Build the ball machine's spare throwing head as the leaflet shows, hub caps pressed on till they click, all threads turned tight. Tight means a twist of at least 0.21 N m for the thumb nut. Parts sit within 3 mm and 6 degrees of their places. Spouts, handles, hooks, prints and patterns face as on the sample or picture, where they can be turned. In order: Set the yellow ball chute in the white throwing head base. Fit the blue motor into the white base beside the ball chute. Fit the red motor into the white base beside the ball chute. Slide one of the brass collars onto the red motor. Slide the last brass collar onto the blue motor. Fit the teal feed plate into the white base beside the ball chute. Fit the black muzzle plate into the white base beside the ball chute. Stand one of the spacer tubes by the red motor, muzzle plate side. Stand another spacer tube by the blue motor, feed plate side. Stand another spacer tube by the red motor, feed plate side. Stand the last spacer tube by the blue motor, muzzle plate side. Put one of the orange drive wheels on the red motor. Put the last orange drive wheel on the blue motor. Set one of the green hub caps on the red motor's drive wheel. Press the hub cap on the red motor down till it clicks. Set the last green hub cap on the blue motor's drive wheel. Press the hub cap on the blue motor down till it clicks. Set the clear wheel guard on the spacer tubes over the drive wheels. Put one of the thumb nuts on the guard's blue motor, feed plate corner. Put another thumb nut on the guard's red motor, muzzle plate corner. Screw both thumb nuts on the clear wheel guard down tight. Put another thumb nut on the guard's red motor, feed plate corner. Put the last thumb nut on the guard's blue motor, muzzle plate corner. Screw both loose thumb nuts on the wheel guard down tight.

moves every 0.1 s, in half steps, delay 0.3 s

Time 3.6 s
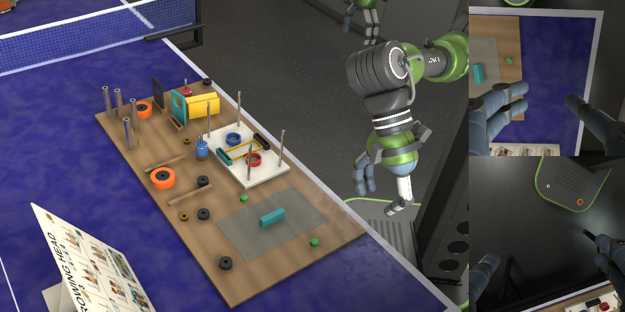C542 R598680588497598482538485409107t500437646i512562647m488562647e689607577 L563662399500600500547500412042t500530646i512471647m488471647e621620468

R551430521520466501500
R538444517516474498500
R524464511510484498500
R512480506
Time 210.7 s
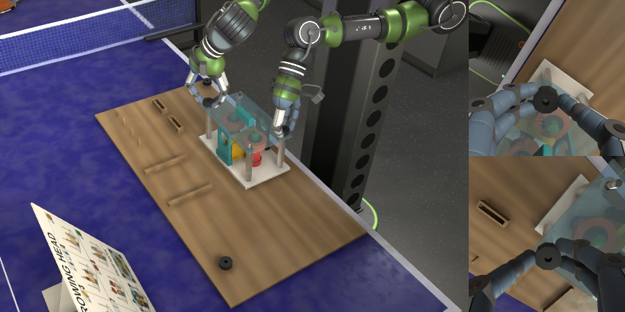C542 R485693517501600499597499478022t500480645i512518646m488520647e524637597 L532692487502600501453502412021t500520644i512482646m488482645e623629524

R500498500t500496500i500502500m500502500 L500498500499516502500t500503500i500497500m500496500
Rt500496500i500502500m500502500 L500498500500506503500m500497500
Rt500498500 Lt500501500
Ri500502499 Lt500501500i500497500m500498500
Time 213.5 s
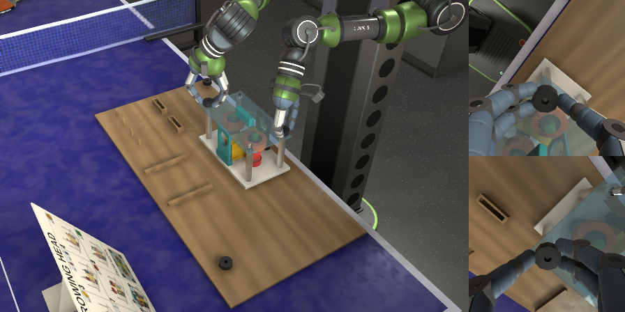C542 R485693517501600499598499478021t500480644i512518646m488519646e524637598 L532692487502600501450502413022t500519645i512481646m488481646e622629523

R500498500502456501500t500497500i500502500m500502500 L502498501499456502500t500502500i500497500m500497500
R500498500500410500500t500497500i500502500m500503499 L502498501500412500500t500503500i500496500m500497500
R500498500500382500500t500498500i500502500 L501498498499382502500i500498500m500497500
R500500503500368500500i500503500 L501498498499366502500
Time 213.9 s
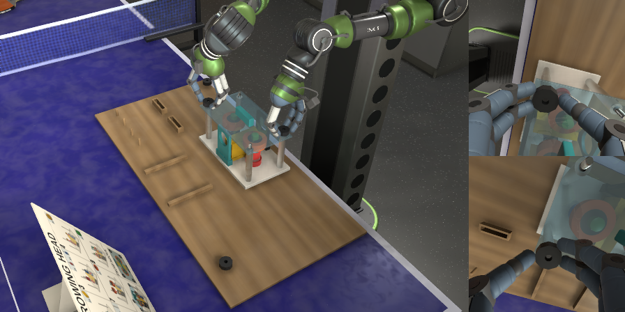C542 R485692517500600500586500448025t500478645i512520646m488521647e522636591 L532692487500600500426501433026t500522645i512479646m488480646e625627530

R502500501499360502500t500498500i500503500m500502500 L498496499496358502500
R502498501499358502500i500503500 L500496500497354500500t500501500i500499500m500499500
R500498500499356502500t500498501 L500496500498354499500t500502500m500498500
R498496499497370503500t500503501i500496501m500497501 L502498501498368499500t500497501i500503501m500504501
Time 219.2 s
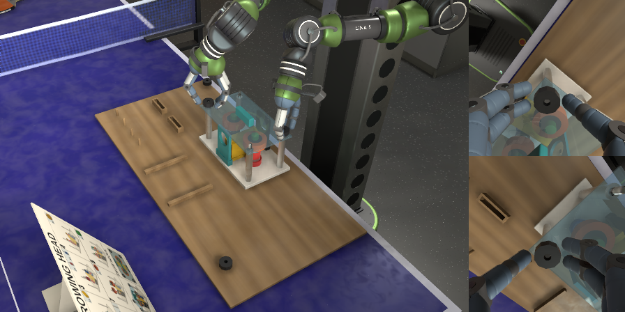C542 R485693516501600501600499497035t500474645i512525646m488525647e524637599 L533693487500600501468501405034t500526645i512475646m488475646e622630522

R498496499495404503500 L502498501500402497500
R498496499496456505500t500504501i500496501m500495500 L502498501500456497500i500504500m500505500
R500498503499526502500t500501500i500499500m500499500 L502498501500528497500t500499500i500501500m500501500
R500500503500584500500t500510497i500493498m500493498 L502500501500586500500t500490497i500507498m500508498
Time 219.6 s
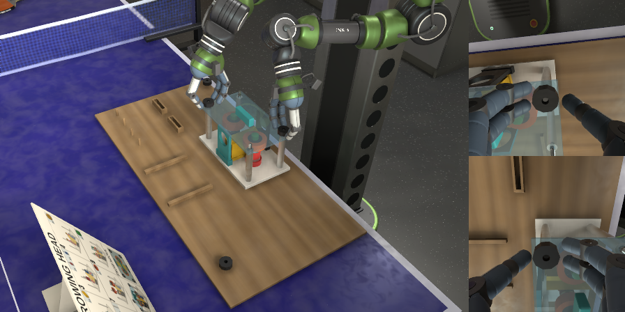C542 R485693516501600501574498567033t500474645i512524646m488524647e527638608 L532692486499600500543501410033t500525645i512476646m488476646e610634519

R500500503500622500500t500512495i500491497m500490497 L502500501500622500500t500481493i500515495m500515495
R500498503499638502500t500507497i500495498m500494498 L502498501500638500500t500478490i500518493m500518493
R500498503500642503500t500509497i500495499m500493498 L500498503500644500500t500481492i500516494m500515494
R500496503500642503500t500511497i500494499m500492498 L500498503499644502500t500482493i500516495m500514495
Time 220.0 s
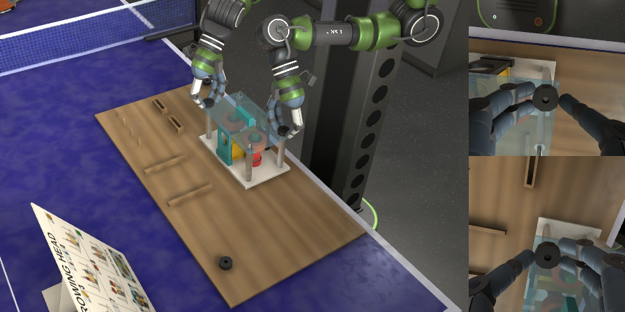C542 R485692516500600500566500575026t500478645i512521647m488521647e527638609 L532692486500600500553500415026t500522645i512479646m488480646e609634518

R500496503500636503500t500513496i500492498m500490497 L502498504499638502500t500483493i500515495
R500496503500626503500t500510497i500493498m500492498 L503498503497628503500t500487495i500512496m500511496
R500498503502598501500t500504499i500497499m500497499 L502496501497598503500t500495499i500504499m500504499
R500498503502562501500t500499500i500501500m500501500 L502496501497562503500t500501500i500499500m500499500
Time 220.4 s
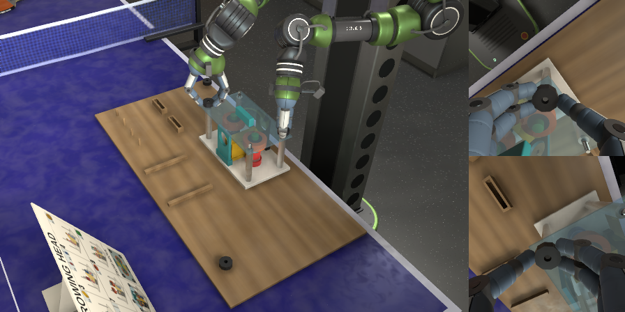C542 R485693516501600500600499504022t500480644i512518646m488519646e525637601 L532693487501600501474502403021t500519644i512481646m488482646e620630521

R499498502502504501500t500497500i500502500m500502500 L503498500497504503500t500501500i500498500m500498500
R500498500500450500500t500496500i500503500m500502500 L503498500499452502500t500502500i500497500m500497500
R500498500500408500500m500502500 L503498500499408502500
R502498501500382500500t500499500 L501498498499380502500
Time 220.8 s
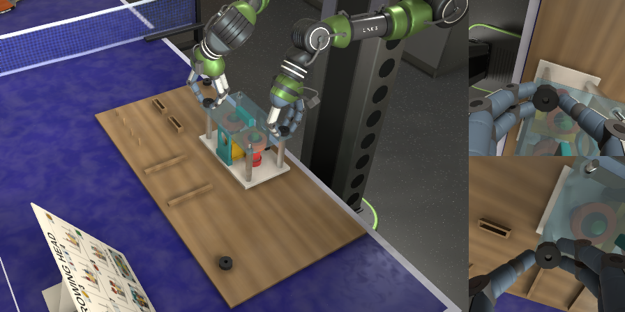C542 R485693517500600499587500451022t500480645i512519646m488519646e522636591 L532692487501600501428501431022t500520644i512480646m488482646e625627529

R502500501500368500500i500502500m500503500 L500498500499366502500t500500499
R502498501499360502500t500499500i500503500 L498498499499358502500
R500498500499358502500t500498500 L500496500497354500500
R500498500497356503500m500501500 L500496500497354500500m500498500
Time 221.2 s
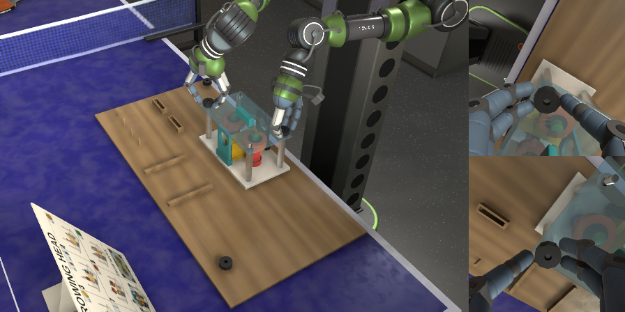C542 R485692516501600500598499482029t500476645i512522646m488522646e524637597 L533693487501600501453501412028t500523644i512477646m488479646e623629524

R498498499497374503500t500503501i500496500m500495500 L500496503498370499500t500499502i500504501m500502501
R498498499496408502500m500495500 L500498503498406499500m500499501
R498496499496464502500t500504500 L500498503500462497500t500498501m500499500
R500498503499532502500t500503499 L500500500501534498500i500502499m500504499
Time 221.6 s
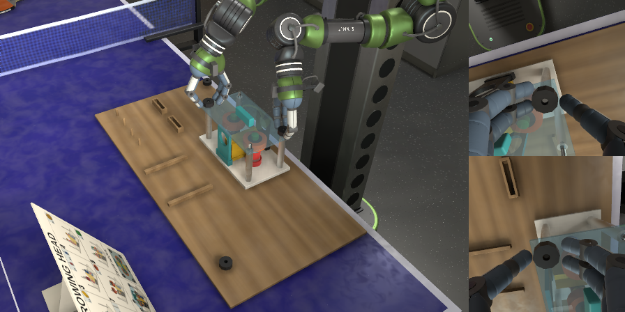C542 R486693516501600501584498554033t500474645i512525646m488525647e527638607 L533692486499600500528501404029t500523644i512477646m488478646e613633519

R502498504500588500500t500510497i500493498m500492498 L500500500501590498500t500493498i500506498m500508498
R500498503500624500500t500515495i500489497m500488496 L500500500500626500500
R500498503499638502500t500512496i500493498m500492497 L500498500500640500500
R500498503500644503500t500512496i500494499m500492498 L502498501499644502500i500506498m500505499
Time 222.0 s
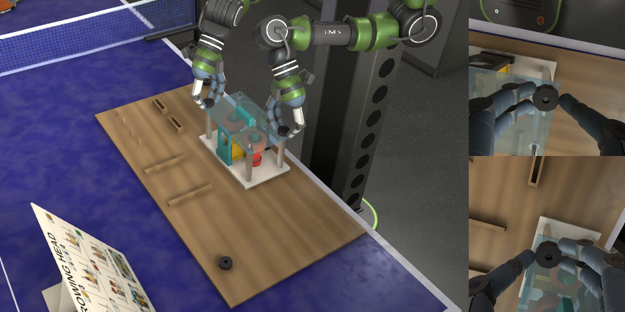C542 R485692516500600500562500578025t500478645i512521646m488520647e528638610 L532692487500600500557500418026t500522645i512480647m488478647e607635518

R500498503500642503500i500494498 L502498501499642502500t500493498i500508498m500507499
R500498503500636503500 L500498503499636502500m500507498
R500498503502624501500t500508497i500495498m500494498 L500498503497624503500t500494498i500506498m500505498
R500498503502594501500t500503499i500498499m500498499 L500498500499594504500t500498499i500501499m500501499
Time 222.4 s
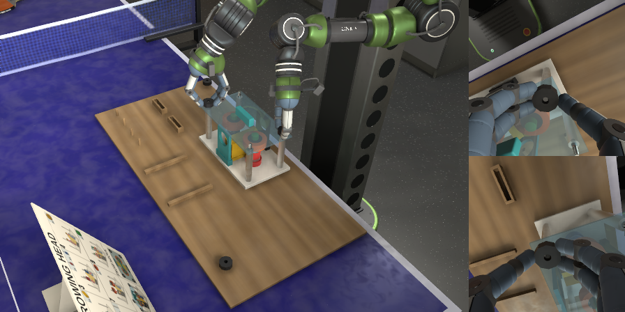C542 R485693516501600500598499522021t500480645i512518646m488518646e526638603 L532693487501600501491501400022t500520645i512481646m488481646e618631520

R500498503502558501500t500499500i500501500m500501500 L500498500499556504500t500501500i500498500m500498500
R500498503502498501500t500498500i500502500m500502500 L502498501500498503500t500502500i500497500m500497500
R500498500502446501500t500497500i500503500m500503500 L502498501499446502500t500503500i500497500m500497500
R500498500500404500500t500496500i500503500m500503500 L502498501500404500500t500504500i500496500m500496500
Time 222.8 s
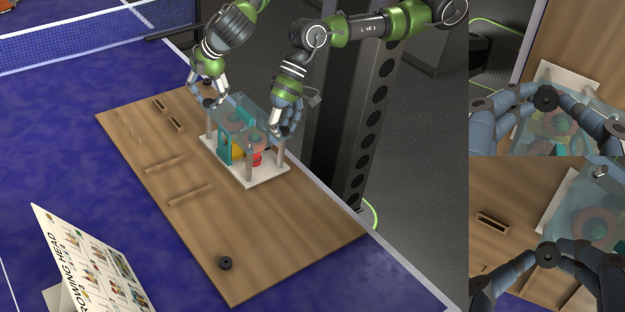C542 R485693516501600499589499455022t500480645i512518646m488519646e523636592 L532693487501600500430501429022t500521645i512481646m488482646e625628528

R500498500500380500500t500498500 L501498498499378502500m500497500
R500498503500366500500t500498500i500503500m500503500 L501498498499364502500
R500498503499360502500i500503501 L500498500497356500500m500498500
R502498501499358502500 L500496500497354500500i500499500
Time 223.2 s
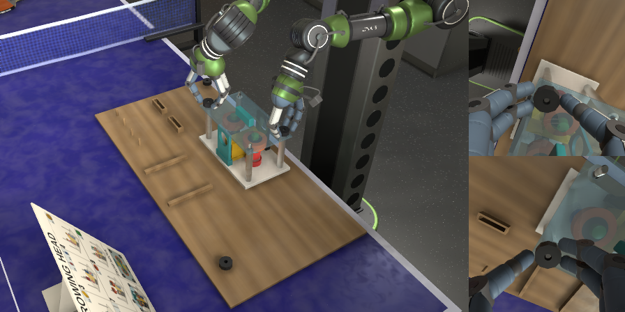C542 R485692516500600500592500461027t500477645i512521646m488521647e523637594 L532692487501600501434501424028t500523645i512478646m488479646e624628526

R500498500497358503500t500499501m500501500 L499496502498352499500
R498498499497378503500t500504501i500495500m500495500 L502496501498374499500t500496500i500505500m500504500
R498498499496412502500 L502498501500408497500i500505500
R498496499496470502500t500502500i500498500m500498500 L502500501500470497500i500505500m500504500
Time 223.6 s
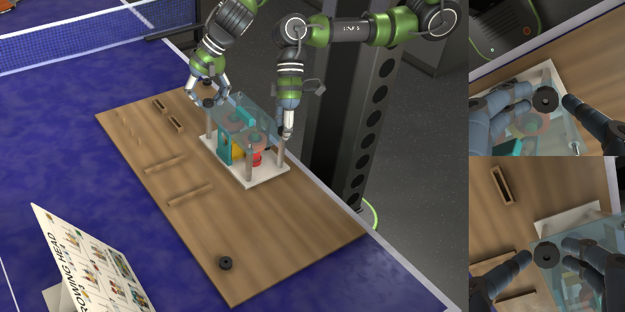C542 R485693516501600501592498539033t500475645i512525647m488525647e526638605 L533693487499600501510501401033t500526645i512475646m488475646e616632520

R500498503499536502500t500508497i500494498m500494498 L500500500500536497500t500498500
R502498504500590500500t500515495i500489497m500489497 L502500501500592500500t500488496i500509497m500509497
R500498503500622500500t500515495i500489497m500488497 L502500501500624500500t500485495i500512496m500511497
R500498503499638502500t500515495m500490497 L502498501500640500500t500490497i500509497m500507498
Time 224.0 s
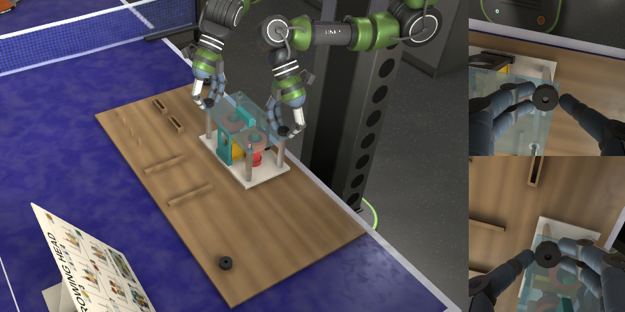C542 R485692516500600500559500581026t500478646i512521647m488521647e528638610 L532692486499600500561500421026t500522645i512479647m488479646e606635518

R500498503500644503500t500513495i500493498m500492497 L500498503500644500500t500490497i500510497m500507498
R500498503500642503500t500511496i500494498m500493497 L500498503499644502500t500490496
R500498503500636503500t500510497i500495499m500494498 L500498503499636502500t500488495i500512496m500510497
R500498503500624503500t500507498i500496499m500495499 L500498503497624503500t500490497i500509497m500507498
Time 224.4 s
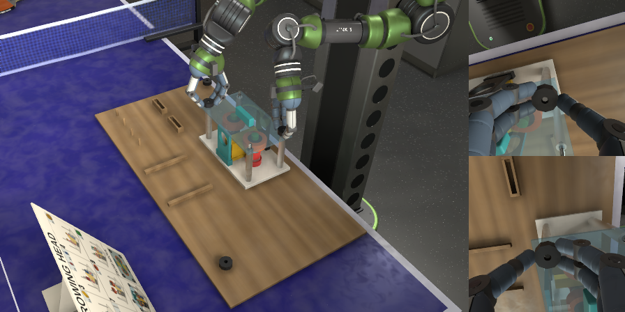C542 R485693516502600500592499540021t500480645i512518646m488518646e526638606 L532693486500600501511501401021t500519644i512480646m488481646e615633519

R500496503502594501500t500502500i500498500m500498500 L502496501497594503500t500497499i500503499m500502499
R500498503502562501500t500499500i500500499m500501500 L502496501499562504500t500501500i500499500m500499500
R500498503503532500500t500498500i500501500m500502500 L502496501499534504500t500502500i500497500m500497500
Rt500497500i500503500m500503500 L500498500t500503500i500496500m500496500
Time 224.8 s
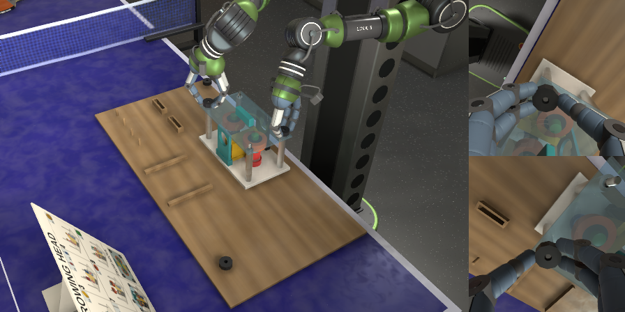C542 R485693516501600499595499468022t500480645i512518646m488519646e523637595 L532693487502600501441502420021t500520644i512481646m488482646e624628526

Rt500497500i500503500
R502498501500502500500
Li500498500m500498500
Rt500499500i500502500m500502500 Lt500502500
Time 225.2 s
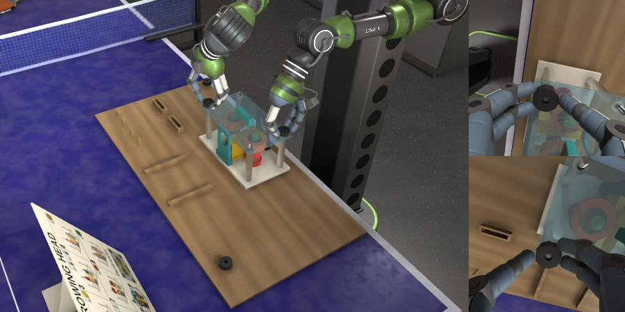C542 R485692517500600500582500443027t500477645i512520646m488522647e522636590 L532692487500600500421500439027t500523645i512478646m488479646e625627530

Rt500499500i500503500 Lt500502501m500498501
Rt500499500 Lt500502501
R500500503500482500500t500499500 L503500503500482500500i500499500
R499500502500448500500 L503500503501448498500m500499500
R500500500500416500500 L502498501500414500500
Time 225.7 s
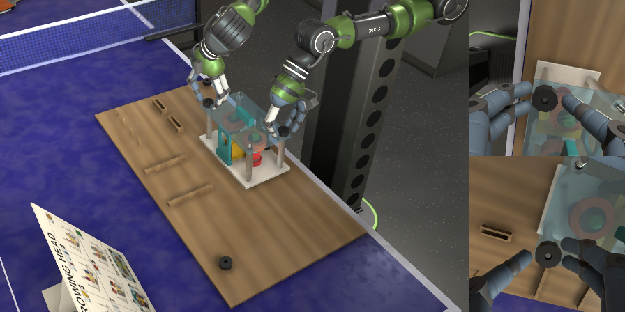C542 R485692517500600500582500443033t500475645i512524646m488525647e522636590 L532692487500600500421500439033t500525645i512475646m488476646e625627531

R502500501500388500500 L500498500498386499500
R500498500499372502500 L500496500497368500500
R500498500499362502500 L500498500497358500500
R499498502499358502500 L500498500497354500500
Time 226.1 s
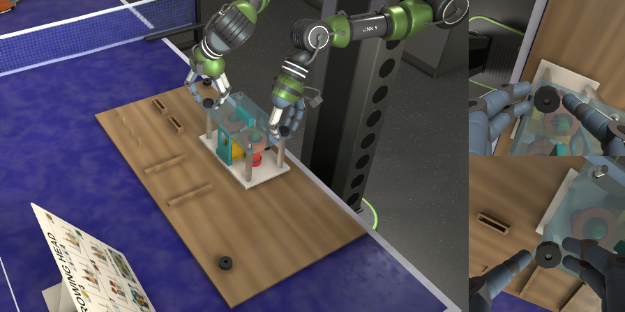C542 R485692516501600500594499467034t500474645i512525646m488525647e523636593 L532693487501600501440501420035t500526645i512475646m488475647e625628527

R500498500499356502500 L500498500497354500500
R500498500497364503500t500504500i500496500m500495500 L500498500498360499500t500496500i500504500m500504500
R498498499496394502500 L502498501498392499500t500495500m500505500
Rt500504500i500496500m500495500 Lt500495500i500504500m500505500
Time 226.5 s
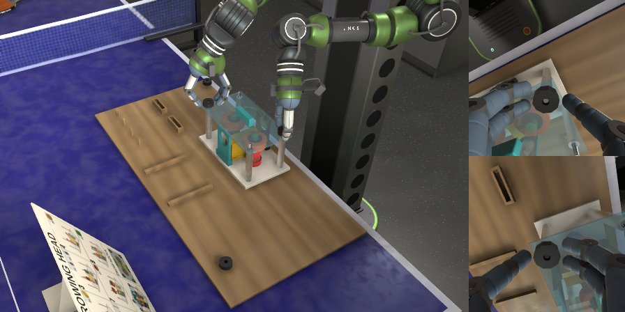C542 R485693516501600501592498539034t500474645i512525646m488525647e526638604 L533693487500600501510501401035t500526645i512475646m488475647e617632520

R499498502499506502500m500497499 L502498501500508497500t500499500i500501500m500501500
R500498503499568502500t500511496i500492498m500491497 L502498501501570498500t500493498i500505499m500505499
R502498504500612500500t500516494i500489496m500487495 L502498501501616498500t500487495i500509497m500509497
R500498503499634502500t500509497i500495498m500493498 L502498501500638500500t500484494i500512496m500511496
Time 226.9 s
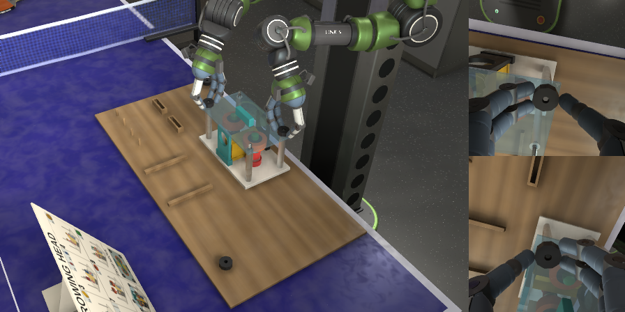C542 R485693516500600501560499580027t500477645i512522646m488521647e528638610 L532692486499600500560500420027t500522646i512478646m488479647e607635518

R500496503499642502500t500509497 L500498503499646502500t500487495i500510497
R500496503500644503500t500510497i500496499m500493498 L500498503499648502500i500511497m500510497
R500496503500636503500t500512496i500494498m500491497 L502496504499640502500
R500496503500628503500t500513496i500493498m500490497 L502498504499632502500i500510497m500509497
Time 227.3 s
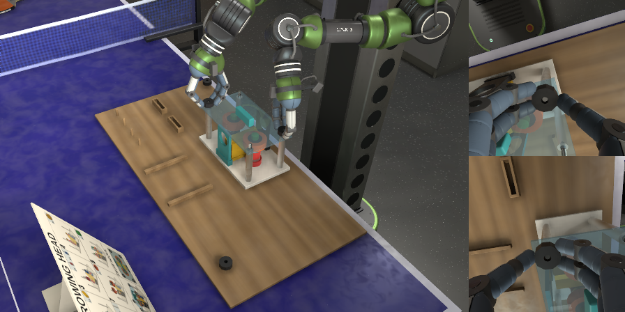C542 R485693516501600500592499538022t500480645i512518645m488519646e526638607 L532693486500600501508501400022t500519644i512480646m488481646e614633519

R500496503500606503500t500506498i500496499m500495499 L502496501497608503500t500493498i500505499m500504499
R500496503502574501500t500499500i500499500m500499500 L502496501497576503500t500499500i500499500m500499500
R500496503502526501500t500498500i500501500m500501500 L502496501497528503500t500501500i500498500m500498500
R500498500502472501500t500497500i500502500m500502500 L502498501499472502500t500502500i500497500m500497500
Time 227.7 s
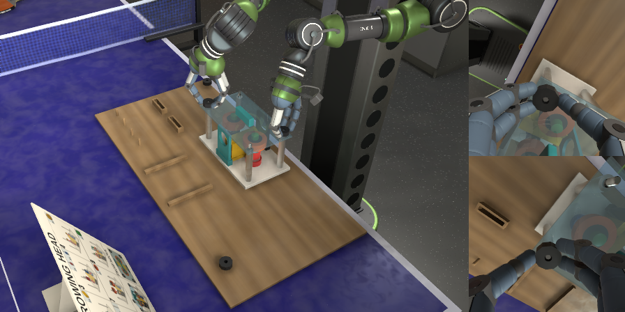C542 R485693517501600499594499467021t500480644i512519645m488519646e524637596 L532693487502600501438502422022t500520645i512481646m488482646e623629525

R500498500500428500500t500497500i500503500m500502500 L502498501500426503500t500503500i500497500m500497500
R500500500500396500500m500502499 L502498501500392503500i500498500
R500498500500376500500m500503499 L501498498499372502500
R500498500500364500500t500498500i500502500m500503500 L500498500497360500500m500499500
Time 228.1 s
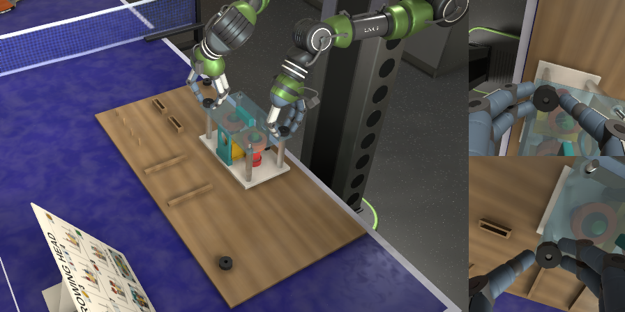C542 R485692517500600500587500451026t500478645i512520646m488521647e523636592 L532692487501600500425501434026t500522645i512478646m488479646e625627529

R500498500499358502500i500502500 L498498499497354500500
R502498501499358502500t500498501i500502501 L499496502497352500500t500501500i500499500m500498500
R500498500497362503500t500502501i500498501m500497501 L500498500498354499500t500497500i500502500m500502500
R500496500496390502500t500504500i500496500m500495500 L502498501498384499500t500496500i500504500m500504500
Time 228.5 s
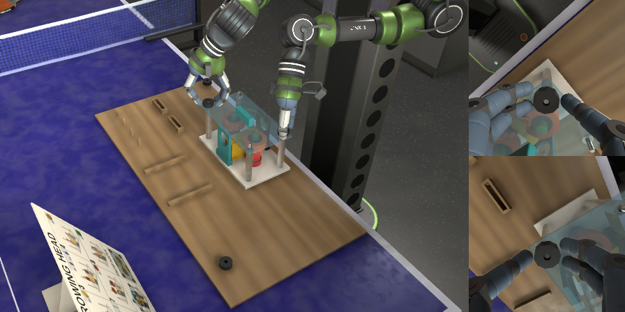C542 R485693516501600501598499519032t500475645i512523646m488524646e525637601 L533693487500600501487501401031t500524645i512477646m488477646e620630521

R497496500496432502500t500505500i500495500m500495500 L502498501500428497500
R499498502497500503500t500503499i500497499m500497499 L502498501500500497500t500494498i500504499m500504499
R500500503499564502500t500511496i500492497m500492497 L502498501501566498500t500486495i500510497m500510497
R502500504500610500500t500516494i500488496m500488496 L502500501500614500500t500480491i500515494m500515494
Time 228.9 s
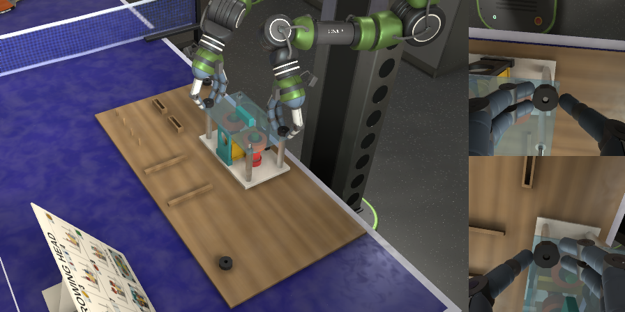C542 R485692516501600501563499577028t500477645i512522647m488522647e527638609 L532692487499600500556500417026t500522645i512479646m488479646e608634518

R500498503500632500500t500516494m500488496 L502498501500636500500t500484494i500513496m500512496
R500498503499640502500t500516494i500490497 L500498503500646500500i500513496
R500498503500642503500m500490497 L500496503499648502500m500512496
R500496503500638503500t500515495i500491497 L500496503499642502500
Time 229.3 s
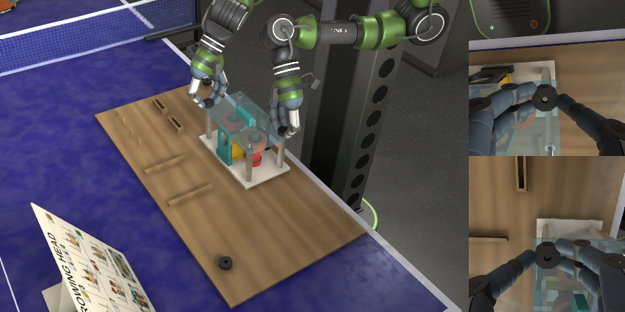C542 R485693516501600500583499556021t500480644i512517645m488518646e527638609 L532693486500600501529501404021t500518644i512481646m488481645e610634519

R500496503500628503500t500514495 L502498504499632502500
R500496503500608503500t500508498i500495499m500494499 L500498503497610503500t500492497i500506498m500506498
R500496503502578501500t500501500i500499500m500499500 L502496501497580503500t500499500i500501500m500501500
R500496503502534501500t500498500i500501500m500501500 L502496501499534504500t500501500i500498500m500498500
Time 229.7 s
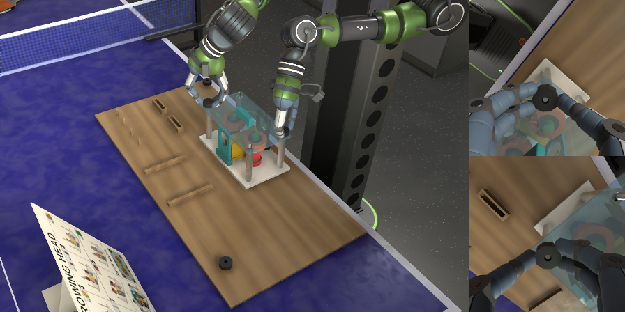C542 R485693516501600499599499485020t500480644i512517645m488518646e524637599 L532693487501600501454502411021t500519644i512481646m488482645e622630523

R499498502502478501500t500497499i500502499m500502499 L502498501500478503500t500502500i500497500m500497500
R500498500500432500500t500497499i500503499m500502499 L502498501499432502500t500502500i500497500m500497500
R500500500500398500500t500498500 L502498501499394502500
R500498500500376500500i500501500 L501498498497372500500
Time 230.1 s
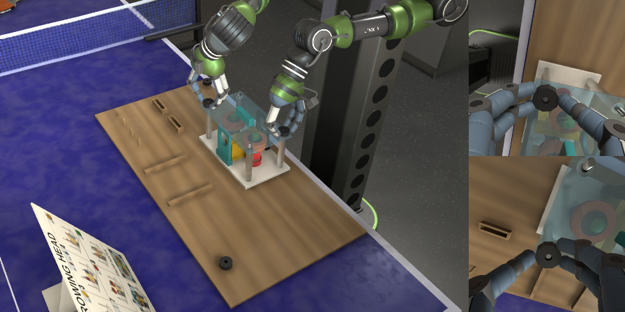C542 R485692517500600500585500448024t500479645i512519646m488521647e522636591 L532692487501600500423501436025t500521645i512479646m488480646e625627529

R500498500500364500500t500499501i500502501m500503501 L501498498497360500500t500500499m500499500
R502498501499360502500t500498501i500503501 L500498500497354500500
R502498501499358502500i500503501 L500496500497352500500
R500498500497360503500t500501501i500499501m500498501 L500498500497354500500t500500502i500501501m500501501
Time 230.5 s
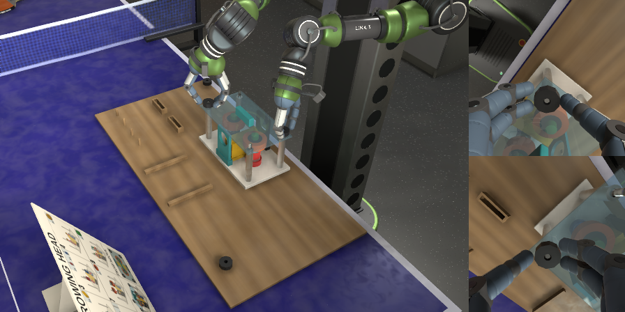C542 R485693516501600500600499499029t500476644i512522645m488522646e524637598 L533693487501600501467501406029t500523645i512477646m488478646e623629523

R498496499496388502500t500504500i500496500m500495500 L502498501498382499500t500499502i500504501m500503501
R498496499496426502500i500495500 L500498503498422499500t500497501i500504500
R499498502497494503500t500505499i500496499m500496499 L500498503501492498500t500494499i500505499m500505499
R500500503499558502500t500514495i500490497m500489496 L500498500501560498500t500487495i500510496m500511496
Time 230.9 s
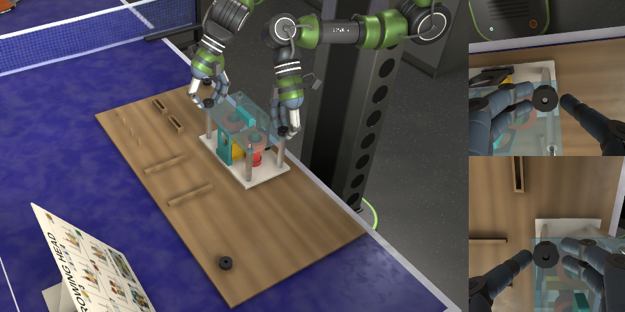C542 R486693516501600502573498568031t500475645i512523647m488523647e527638608 L533692486499600500543500410029t500523645i512477647m488478646e611634519

R502500504500606500500t500517493i500487495m500486495 L500498500500610500500t500499500i500501500m500501500
R500498503500630500500t500515494i500490497m500488496 L500498500500636500500
R500498503499640502500 L500498503499644502500
R500498503500644503500t500514495m500490497 L500498503499646502500
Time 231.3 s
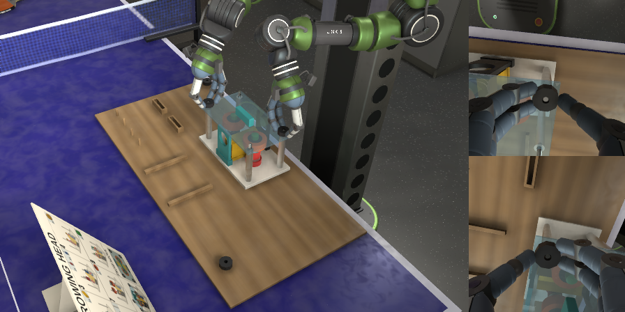C542 R485693516500600500571499570022t500480645i512518646m488519646e528638610 L532693486500600501547500412022t500520645i512481646m488482646e608635518

R500496503500638503500 L500498503499640502500
R500496503500630503500t500513496i500492498 L500498503499632502500
R500496503502612501500t500508497i500495498m500494498 L500498503497614503500t500505500i500495500m500493500
R500496503502582501500t500501500i500499500m500499500 L500498500499582504500t500506500i500494500m500492500
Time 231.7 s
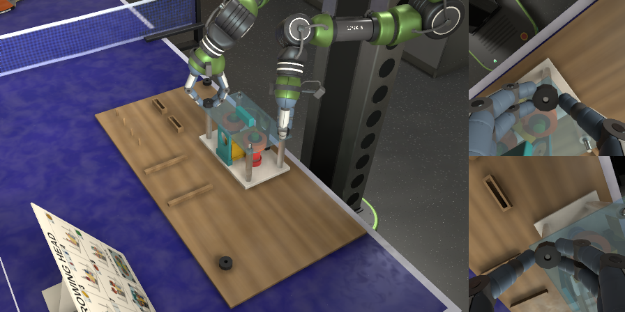C542 R485693516501600500600499504021t500480644i512518646m488518646e525637602 L532692487501600501472501404024t500521646i512480647m488481647e619631521

R500496503502550501500t500499500i500501500m500501500 L500498500499550504500t500506500m500494500
R500498503502524501500t500498500i500502500m500502500 L500498500t500502500m500498500
Rt500497500i500503500m500503500
L500498503500504500500m500501500
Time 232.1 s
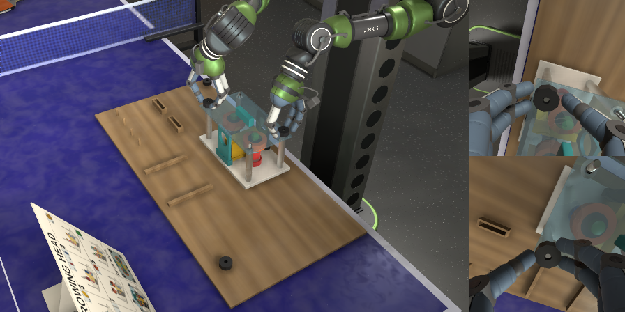C542 R485693517500600499586500449023t500479645i512519646m488520647e523636592 L532692487501600500424501435034t500526646i512476647m488475647e625627529

Rt500499500
hold
Rt500499500i500503500m500502500
R502498501500488500500t500498500 L502500501500488500500
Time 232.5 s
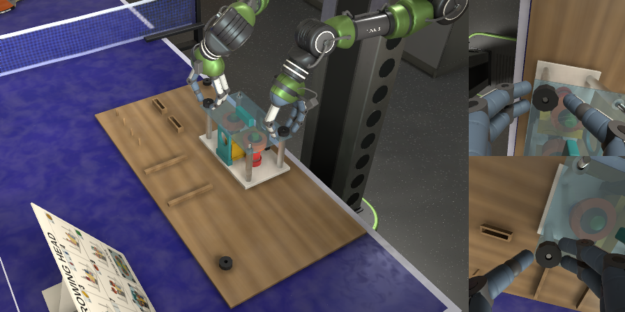C542 R485692517500600500583500444029t500476645i512522646m488523647e522636590 L532692487500600500420500441036t500527646i512474647m488474647e625627531

R502498501500458500500t500498501m500502500 L502500501500456500500
R502500501500426500500 L502500501500424500500
R502500501500398500500i500501500 L500500500499394502500
R500500500500378500500 L500498500497374500500
R500498500500366500500 L498498499497360500500
